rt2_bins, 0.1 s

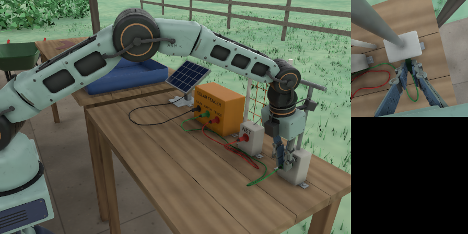R 710 -236 935, 26 0 -96, 1 -100 0, 13. Base. Camera 90 -678 1415, 45 78 -44, 86 -50 0

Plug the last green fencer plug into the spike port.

0 128 128 128 128 128 128 178 128 128 128
